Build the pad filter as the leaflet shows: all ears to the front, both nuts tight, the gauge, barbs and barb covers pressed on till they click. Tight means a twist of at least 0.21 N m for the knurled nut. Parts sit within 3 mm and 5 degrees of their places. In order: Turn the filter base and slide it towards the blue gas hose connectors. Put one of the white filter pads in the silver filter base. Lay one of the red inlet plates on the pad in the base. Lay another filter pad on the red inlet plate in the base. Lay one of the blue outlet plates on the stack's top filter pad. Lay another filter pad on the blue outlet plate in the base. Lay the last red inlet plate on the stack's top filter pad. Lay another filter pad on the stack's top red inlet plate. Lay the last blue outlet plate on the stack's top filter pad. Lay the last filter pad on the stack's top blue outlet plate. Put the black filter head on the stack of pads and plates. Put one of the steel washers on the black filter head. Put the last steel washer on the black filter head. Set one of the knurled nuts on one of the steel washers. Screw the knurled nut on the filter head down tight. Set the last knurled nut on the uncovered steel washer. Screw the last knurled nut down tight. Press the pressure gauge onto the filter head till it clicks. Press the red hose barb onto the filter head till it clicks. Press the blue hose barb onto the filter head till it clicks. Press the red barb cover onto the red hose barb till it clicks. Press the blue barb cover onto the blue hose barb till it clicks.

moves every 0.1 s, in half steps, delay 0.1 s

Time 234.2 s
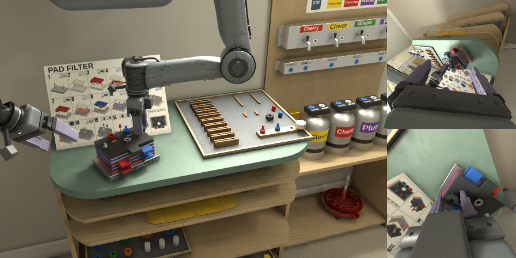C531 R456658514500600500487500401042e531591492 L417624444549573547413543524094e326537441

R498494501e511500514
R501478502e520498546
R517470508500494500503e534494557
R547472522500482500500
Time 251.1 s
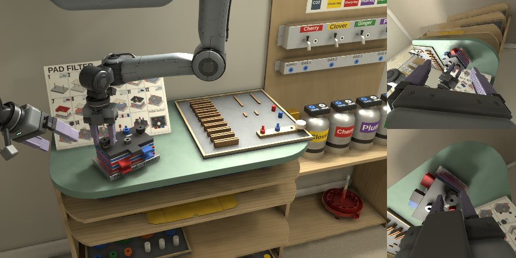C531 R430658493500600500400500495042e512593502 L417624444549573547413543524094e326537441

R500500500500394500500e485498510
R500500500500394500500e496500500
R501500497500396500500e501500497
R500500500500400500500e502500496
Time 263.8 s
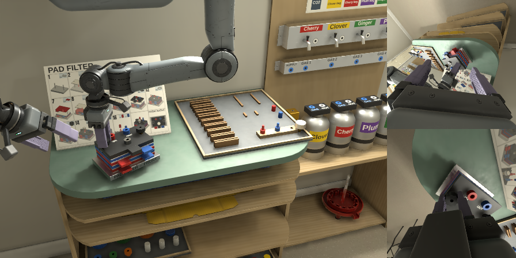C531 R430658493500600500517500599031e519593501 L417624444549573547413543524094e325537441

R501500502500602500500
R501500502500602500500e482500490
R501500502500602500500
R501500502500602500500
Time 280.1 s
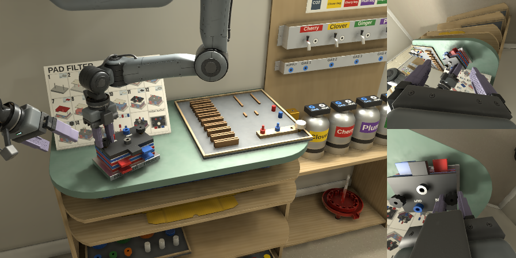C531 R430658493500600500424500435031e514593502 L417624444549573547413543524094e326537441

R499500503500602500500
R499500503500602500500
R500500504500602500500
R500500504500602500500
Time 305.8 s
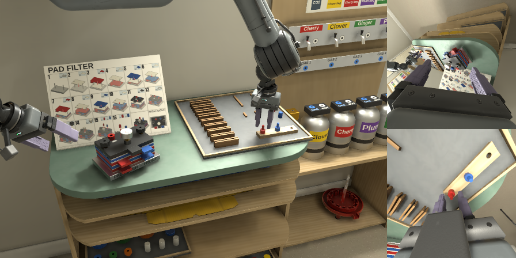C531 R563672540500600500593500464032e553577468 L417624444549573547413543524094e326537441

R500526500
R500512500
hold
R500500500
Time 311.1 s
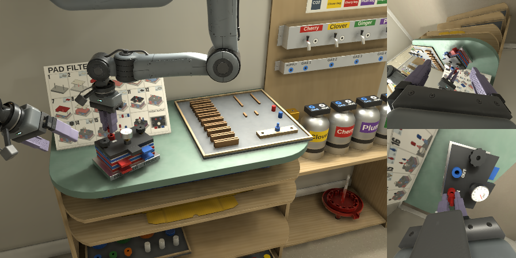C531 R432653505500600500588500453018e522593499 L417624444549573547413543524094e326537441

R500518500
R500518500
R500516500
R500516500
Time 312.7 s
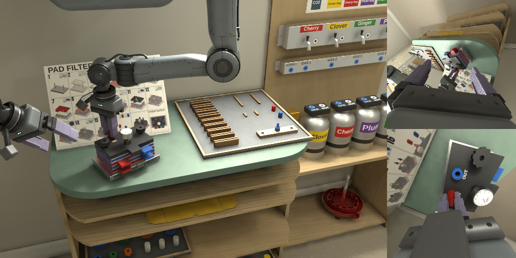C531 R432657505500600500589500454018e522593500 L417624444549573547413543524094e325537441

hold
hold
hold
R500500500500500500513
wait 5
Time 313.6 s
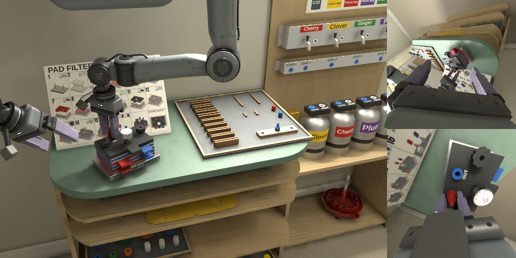C531 R432657505500600500589500454031e522593500 L417624444549573547413543524094e326537441

R500494500
R500476500
R511462502
R537454510500496500500
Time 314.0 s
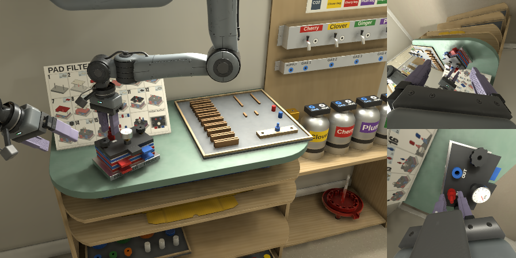C531 R432653505500600500589500454031e522593499 L417624444549573547413543524094e326537441

R564462518500492500500
R586484523500490500500
R598504527500490500500
R603514527500490500500
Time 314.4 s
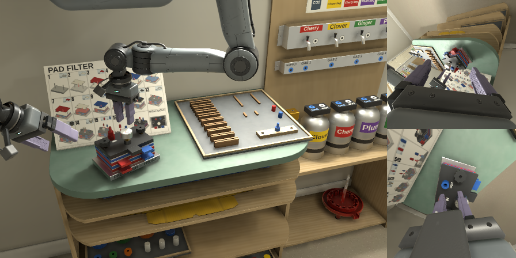C531 R447647510499600500591500459031e535591496 L417624444549573547413543524094e326537441

R603514527501490497500
R601514528501490497500
R601514528500490500500
R601514528500488500500
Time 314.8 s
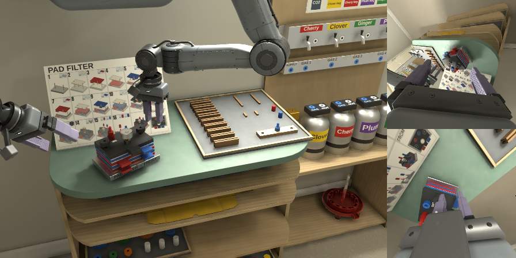C531 R470650516500600500594500466031e552583487 L417624444549573547413543524094e326537441

R601514528500488500500
R599514529503490501500
R601514528502490499500e479468411
R601512532502490499500e446482416
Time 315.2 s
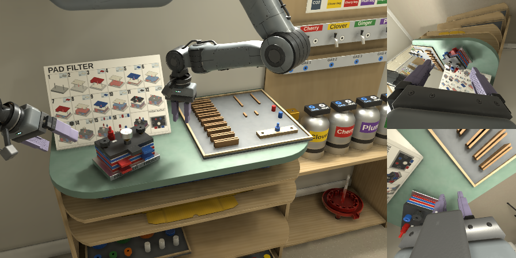C531 R493653521500600500597500474031e557573466 L417624444549573547413543524094e326537441

R602514530500490500500e423494428
R604514529501490497500e417508456
R604514529501490497500e426520485
R604514529499490498500e444530512
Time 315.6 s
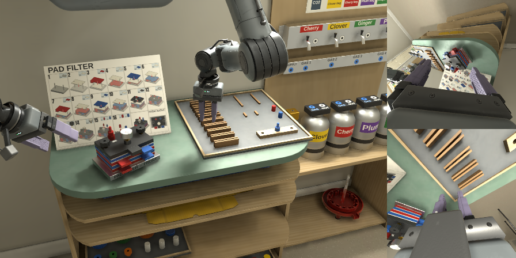C531 R515656527500600500598500482031e541572450 L417625444549573547413543524094e326537441

R604512529500490500500e473530532
R603512527500490500500
R603514527499490498500
R601514528499490498500
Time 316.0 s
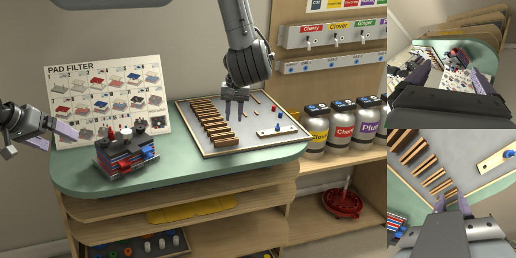C531 R538659533500600500600500490031e534578455 L417624444549573547413543524094e326537441

R601512528499490498500
R603512527500490500500
R601514528500490500500
R598516527500490500500
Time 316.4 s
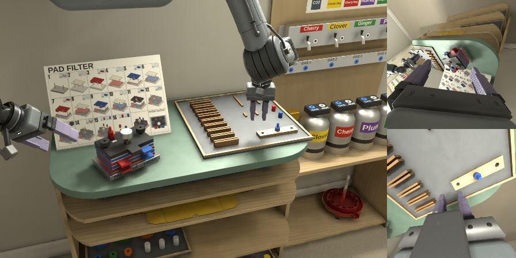C531 R560662539499600500600501498031e546579465 L417624444549573547413543524094e326537441

R584516524502492499500
R561514518502494499500
R536510508
R514504503
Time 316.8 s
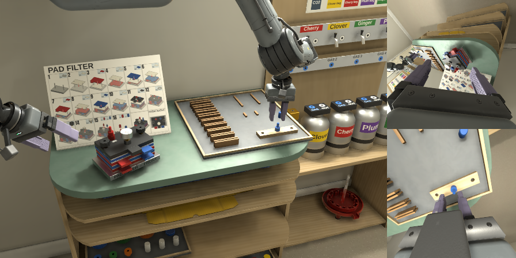C531 R577666544500600500600500504031e556577473 L417624444549573547413543524094e326537441

R503502501
hold
hold
hold
hold
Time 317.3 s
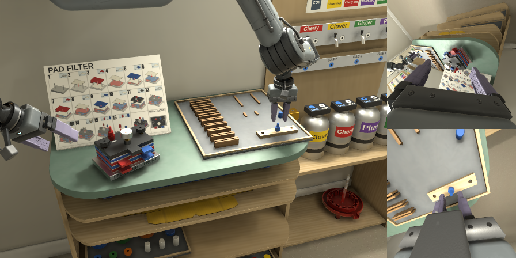C531 R578666544500600500600500504031e557577474 L417624444549573547413543524094e326537441

hold
R500510500
R500522500
R498534501
R500540500
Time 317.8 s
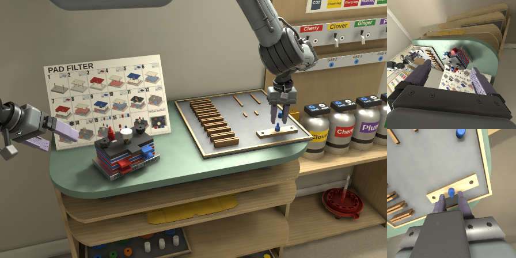C531 R578669544500600500600500504031e557577474 L417624444549573547413543524094e326537441

R500536500
R500526500499500498500
R500514500
hold
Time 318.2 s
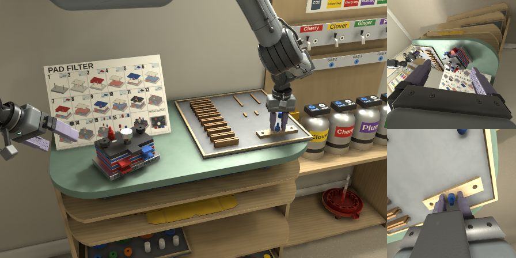C531 R578676544500600500600500504031e557578476 L417624444549573547413543524094e326537441

hold
R500500500500500500470
hold
hold
hold
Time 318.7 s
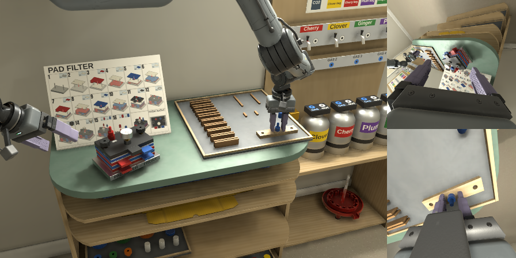C531 R578677544500600500600500504025e557578476 L417624444549573547413543524094e326537441

hold
hold
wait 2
R500484500
R493468500
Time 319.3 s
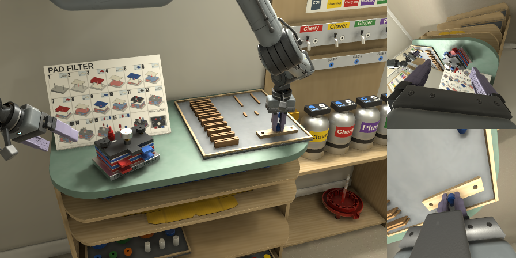C531 R578676544500600500600500504018e557578476 L417624444549573547413543524094e326537441

R464462492500508500500
R433462484500514500500
R409470477501518502500
R402478477501520502500
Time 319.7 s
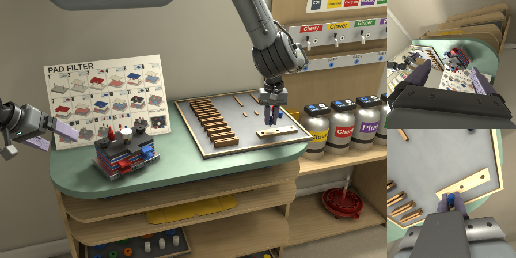C531 R568668542501600500600499497018e552579471 L417624444549573547413543524094e326537441

R398484477498520501500
R398484477498520501500
R398484477500520500500
R398484475500520500500
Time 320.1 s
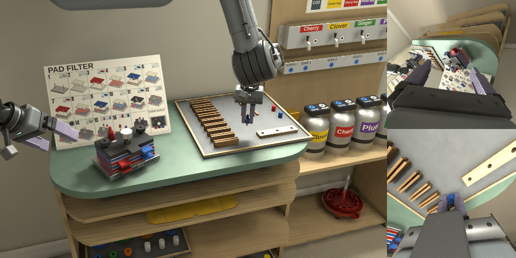C531 R545664537500600500598500481018e538581462 L417624444549573548413543524094e326537441

R399484476500520500500
R401484478500520500500
R401482478500518500500
R401482478501518502500
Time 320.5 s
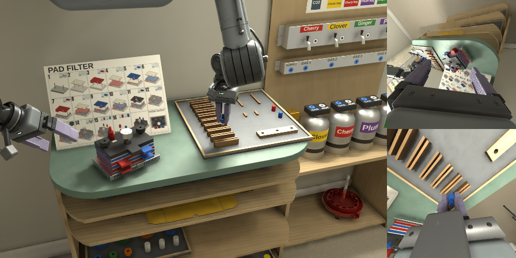C531 R523660532501600499594499466018e530577453 L417624444549573547413543524094e326537441

R399484479501520502500
R398484477501520502500
R398482477501520502500
R398482477500520500500
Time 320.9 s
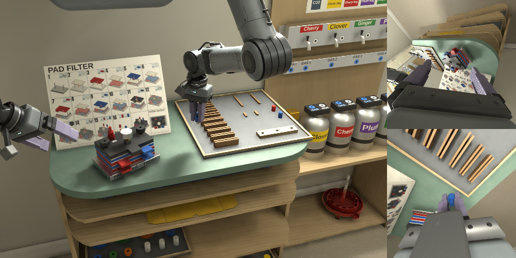C531 R501656527500600500588500453018e544573453 L417624444549573547413543524094e326537441

R397482476500520500500
R397484476499518503500
R396484474499518503500
R396482474498520501500
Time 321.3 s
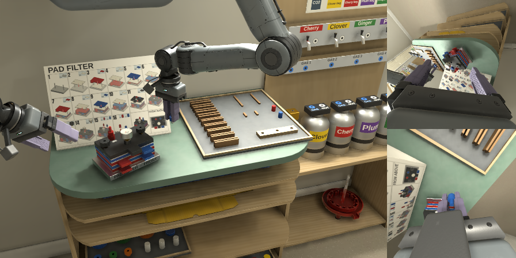C531 R479653522500600500580500440018e555578474 L417624444549573547413543524094e326537441

R399484476500520500500
R395486477498518501500
R399494479498516501500
R406504479498516501500
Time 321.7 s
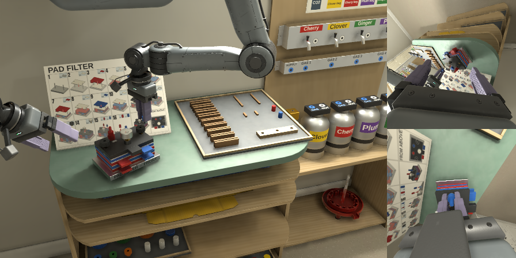C531 R456649517501600500570500429018e545587493 L417624444549573548413543524094e326537441

R431510485501512502500
R457510489
R482506495500502500500
R494502499
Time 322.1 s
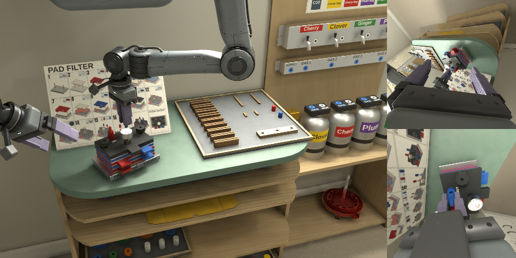C531 R443651514500600500565500424018e532591499 L417624444549573547413543524094e326537441

hold
hold
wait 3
R500506500
R500512500
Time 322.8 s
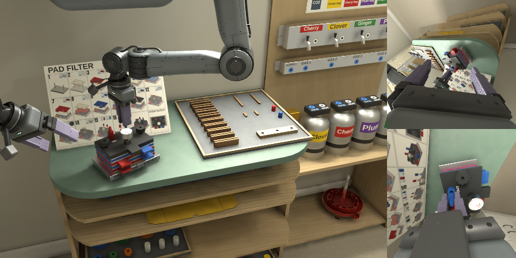C531 R443652514500600500565500424018e531592499 L417624444549573547413543524094e326537441

R499516498
R499516498
R500518500
R500518500
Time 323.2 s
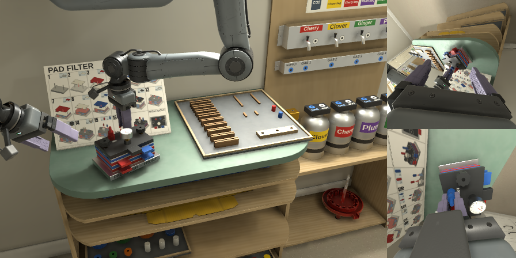C531 R443655514500600500565500424018e531592498 L417624444549573547413543524094e326537441

R500516500
R500516500
R500518500
R500520500
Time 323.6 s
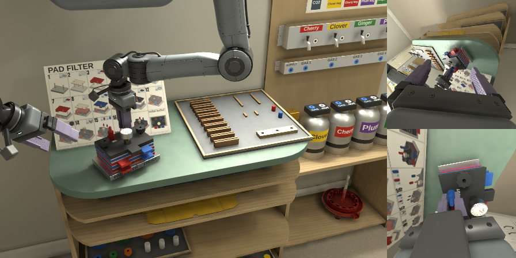C531 R443657514501600500565500424018e531592498 L417625444549573547413543524094e326537441

R500520500
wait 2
R500514500
R500508500
R500502500
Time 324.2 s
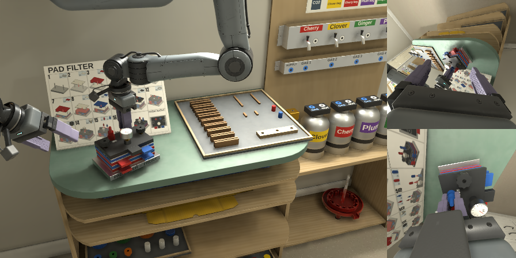C531 R443657514501600500565500424018e531592498 L417625444549573547413543524094e326537441

R500496500
hold
hold
R500500500
hold
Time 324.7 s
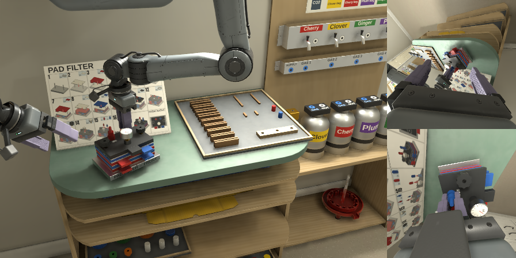C531 R443657514500600500565500424018e531592498 L417624444549573547413543524094e325537441

hold
hold
R500500500500500500513
hold
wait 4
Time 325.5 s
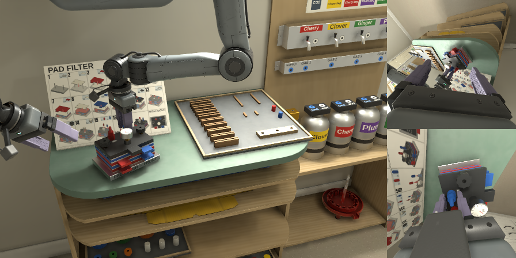C531 R443657514500600500565500424031e531592498 L417624444549573547413543524094e326537441

hold
R500486500
R503468501
R519456511
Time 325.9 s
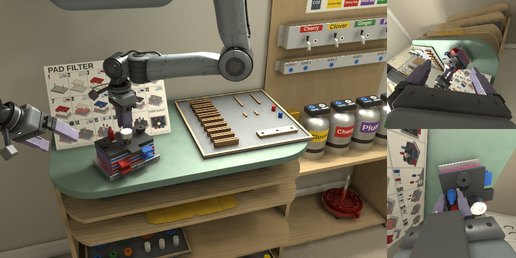C531 R443655514500600500565500424031e531592498 L417624444549573547413543524094e326537441

R541452524
R568472535
R583498544
R591514549
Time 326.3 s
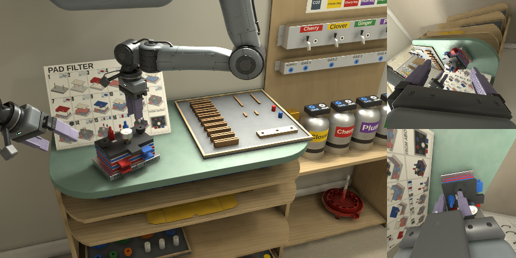C531 R454647520500600500565500424031e539590496 L417624444549573547413543524094e326537441

R592516551500500500500
R589516550
R589518550
R590518552
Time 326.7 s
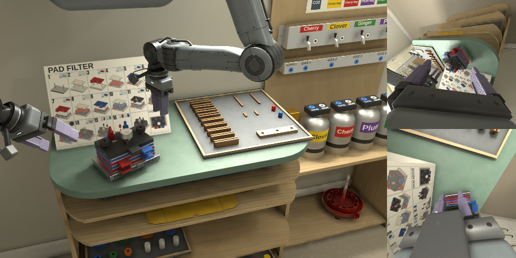C531 R474650531500600499565500424031e546585480 L417624444549573547413543524094e326537441

R592518551
R590518552
R590518552
R591516553
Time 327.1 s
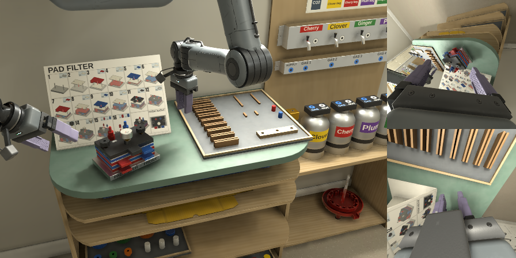C531 R494654542500600499565500424031e535582463 L417624444549573547413543524094e326537441

R592516551
R592518551
R590518552
R587516551
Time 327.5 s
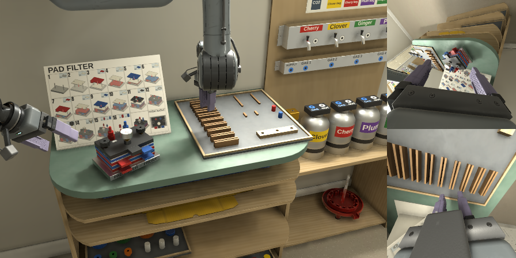C531 R515658553500600500565500424031e516585463 L417624444549573547413543524094e326537441

R587516551
R588516553
R590516552
R590516552
